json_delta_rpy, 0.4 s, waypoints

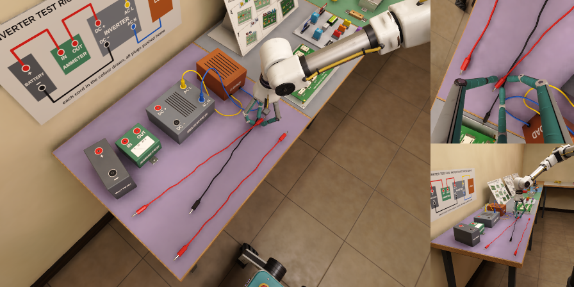R 470 -410 22, -1 -1 -100, 100 3 -1, 25, tips 0 -19 200, 16 10 199, -16 9 199. Base. Camera 267 91 819, 28 -37 -88, -76 -65 3

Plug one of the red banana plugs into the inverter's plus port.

{"arm": {"position": {"x": -14.2, "y": 2.2, "z": -6.3}, "rotation": {"roll": 0.0, "pitch": -0.1, "yaw": 0.0}, "thumb": {"thumb_x": 0.0, "thumb_y": 0.1, "thumb_z": 0.0}, "index": {"index_x": -0.1, "index_y": 0.0, "index_z": 0.1}, "middle": {"middle_x": 0.0, "middle_y": -0.1, "middle_z": 0.1}}, "base": {"forward": 0.2, "left": 0.1, "turn_left": 0.0}}
